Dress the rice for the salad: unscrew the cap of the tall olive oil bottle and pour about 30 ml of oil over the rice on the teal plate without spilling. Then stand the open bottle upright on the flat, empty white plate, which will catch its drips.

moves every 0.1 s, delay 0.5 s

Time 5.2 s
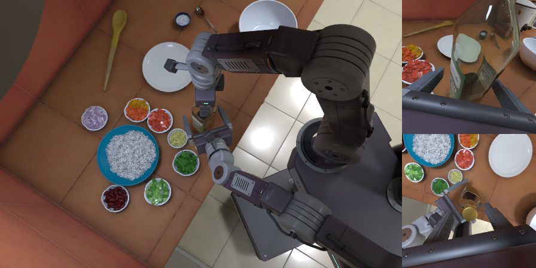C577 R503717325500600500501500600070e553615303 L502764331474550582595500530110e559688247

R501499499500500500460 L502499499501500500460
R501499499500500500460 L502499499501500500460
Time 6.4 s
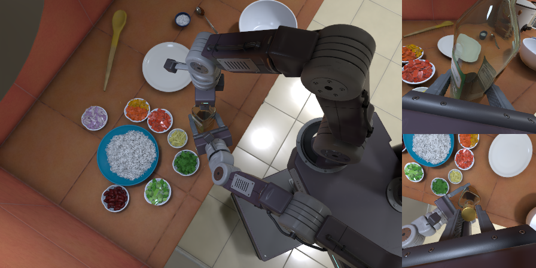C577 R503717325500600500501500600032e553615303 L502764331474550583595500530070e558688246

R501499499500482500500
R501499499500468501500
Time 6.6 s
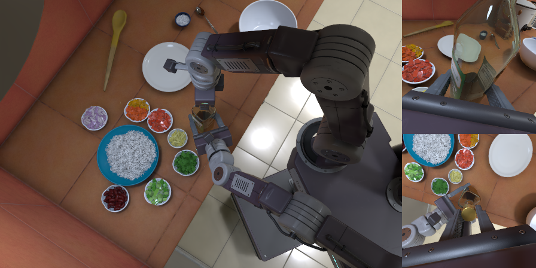C577 R503717325500600500500500600032e553615303 L502764331474550583595500530070e558688246

R501499499500456501500
R501499499500449500500
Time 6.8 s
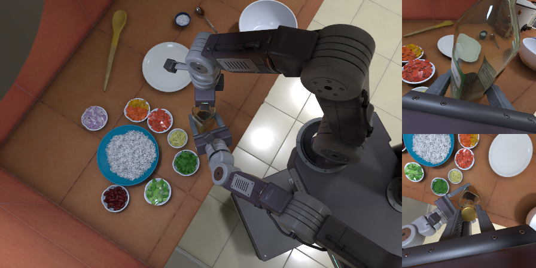C577 R503717325500600500501500600032e553615303 L502764331474550583595499530070e558688246

R501499499500446500500
R501499499499446501500
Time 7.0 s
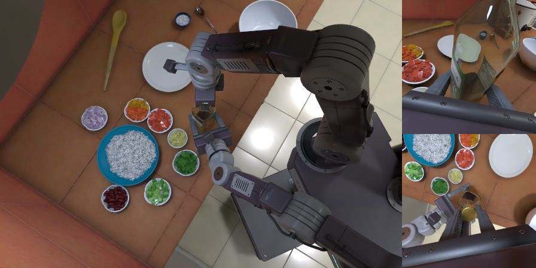C577 R503717325500600500497500600032e553615303 L502764331474550583595499530070e559688246

R501499499499446501500
R502499499500446500500
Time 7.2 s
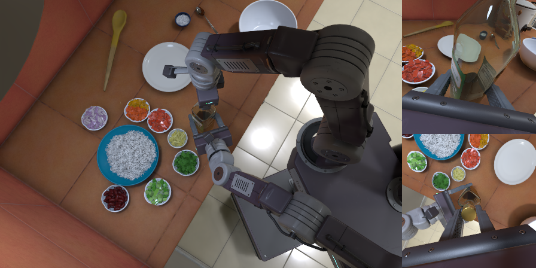C577 R503717325500600500475500597032e553615303 L502764331474550583595499530070e559688246

R501499498500446500500
R501499498499446500500
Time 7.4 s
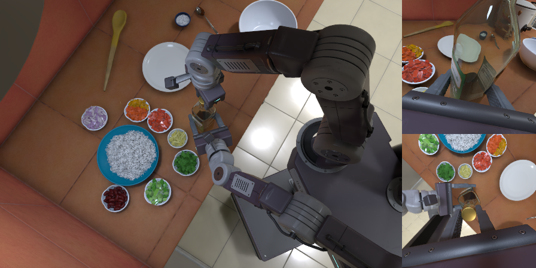C577 R503716325500600500441500581032e553615303 L502764331474550583595500530070e558688246

R501499499499446500500
R501499499499446501500
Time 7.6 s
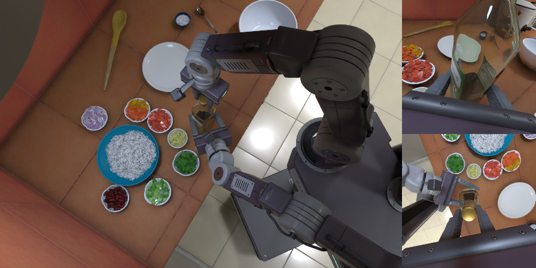C577 R503716326500600500414500551032e553615303 L502764331474550583595500530070e558688246

R502499499499446501500 L502499499500500500500
R502499498500446501500
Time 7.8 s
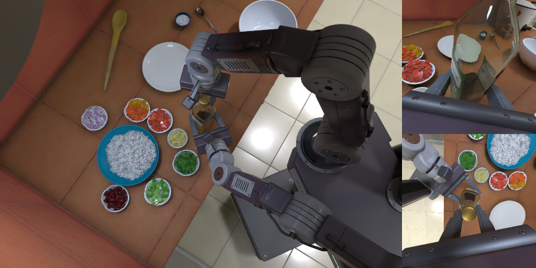C577 R503716326500600500401500514032e553615303 L502764331474550583595500530070e559688246

R501499498500446500500
R501499499499446500500
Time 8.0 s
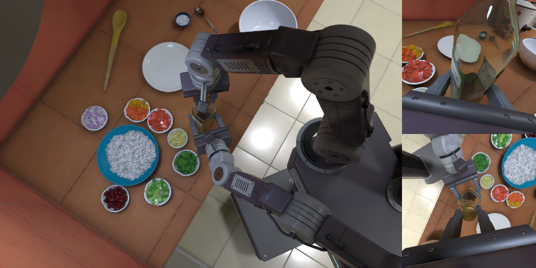C577 R503716325501600500403501474032e553615303 L502764331474550583595500530070e559688246

R501499499499446500500
R501499499499446500500
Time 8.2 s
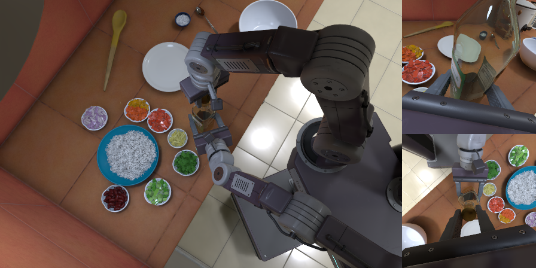C577 R503716326500600500421500439032e553615303 L502764331474550583595500530070e559688246

R501499498499446500500
R501498498499446500500
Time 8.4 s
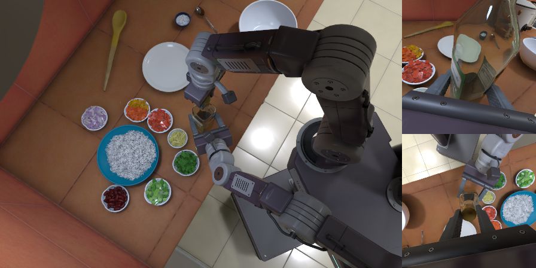C577 R504716326500600501451501413032e553614303 L502764331474550583595501530070e559688246

R502498498499446500500
R502498499499446500500
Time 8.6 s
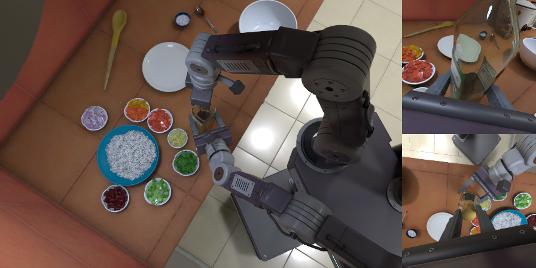C577 R503716325501600501489501401032e553615303 L502764331474550583595500530070e559688246

R502498499499446500500
R501498499499446500500
